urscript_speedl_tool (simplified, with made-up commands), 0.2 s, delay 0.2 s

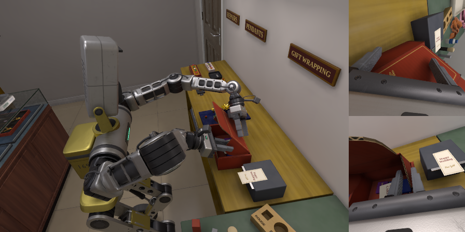R 130 600 563, 90 42 8, 7 4 -100, 20. L 212 629 654, 6 71 -70, -41 -63 -67, 110. Base. Camera 728, -9 60 80, 99 14 0

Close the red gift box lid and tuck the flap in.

right: speedl(in_tool([0.012, -0.027, -0.105, 0.00, -0.13, 0.01]), a=5)
right: rq_move(209)
left: speedl(in_tool([0.000, 0.000, 0.000, 0.00, 0.00, 0.00]), a=5)
left: rq_move(0)
set_base([0.000, 0.000, 0.00])
